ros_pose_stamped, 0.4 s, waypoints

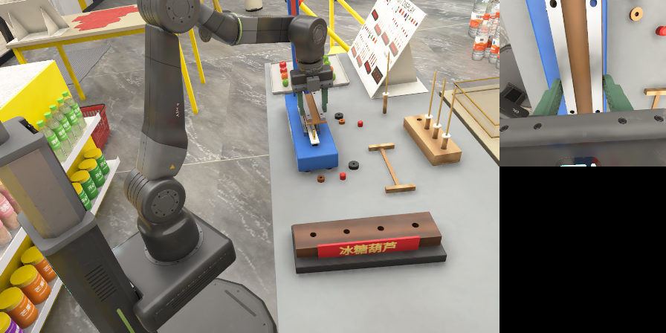R 553 -113 111, 0 0 -100, 72 -69 0, 55. Base. Camera -206 -726 664, 50 63 -60, 70 -70 -15
pose: {position: {x: 0.5533, y: -0.1131, z: 0.1106}, orientation: {x: -0.920, y: -0.391, z: -0.001, w: 0.000}}
gripper: {position: 0.0548}
base: {forward: 0.0000, left: 0.0000, turn_left: 0.000}

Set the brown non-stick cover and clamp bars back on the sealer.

pose: {position: {x: 0.5451, y: -0.1047, z: 0.1027}, orientation: {x: -0.922, y: -0.387, z: 0.000, w: 0.001}}
gripper: {position: 0.0449}
